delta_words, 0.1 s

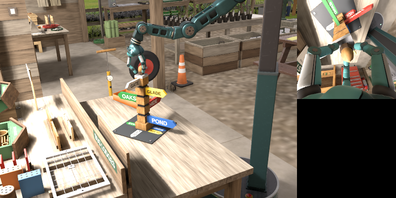R -71 512 1720, 21 98 -7, 98 -21 -2, 46, tips 0 -31 152, 28 16 152, -27 15 152. Base. Camera 892, -2 38 93, 100 5 0

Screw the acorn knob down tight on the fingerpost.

R away 1 tipaway 0 close 3t500502500i498499500m502499500
